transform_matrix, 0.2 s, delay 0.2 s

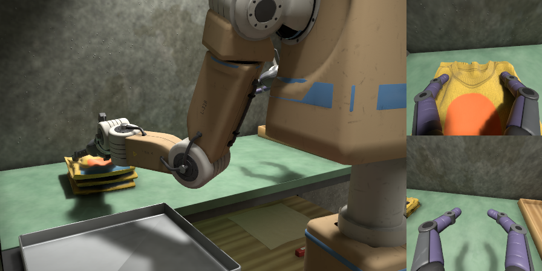R 514 -16 1038, 87 21 -44, 23 -97 0, 50, tips 0 -33 146, 0 33 146. L 589 439 862, 88 8 -47, 9 -100 0, 101, tips 0 59 146, 0 -58 147. Base. Camera -462 561 1175, 89 -39 -24, -39 -92 1
right matrix: 0.426 0.232 0.875 0.514 0.101 -0.973 0.208 -0.016 0.899 0.000 -0.438 1.038; gripper: 0.050; thumb: 0.000 -0.033 0.146; index: 0.000 0.033 0.146
left matrix: 0.469 0.089 0.879 0.589 0.042 -0.996 0.078 0.439 0.882 0.001 -0.471 0.862; gripper: 0.101; thumb: 0.000 0.059 0.146; index: 0.000 -0.058 0.147
base: 0.000 0.000 0.000

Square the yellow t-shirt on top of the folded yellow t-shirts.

right matrix: 0.426 0.231 0.875 0.514 0.100 -0.973 0.208 -0.016 0.899 -0.001 -0.437 1.038
left matrix: 0.469 0.088 0.879 0.589 0.042 -0.996 0.077 0.439 0.882 0.000 -0.471 0.878; gripper: 0.102; thumb: 0.000 0.060 0.146; index: 0.000 -0.059 0.147
